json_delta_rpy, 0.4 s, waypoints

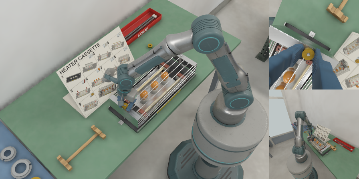R 422 349 125, 12 4 -99, 95 27 12, 28. Base. Camera -171 858 1347, 41 -41 -82, -72 -69 -2

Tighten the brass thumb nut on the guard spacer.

{"arm": {"position": {"x": -0.6, "y": -4.4, "z": 0.5}, "rotation": {"roll": -0.1, "pitch": 0.0, "yaw": -15.9}, "grip": 0.21}, "base": {"forward": -0.1, "left": 0.0, "turn_left": 0.0}}
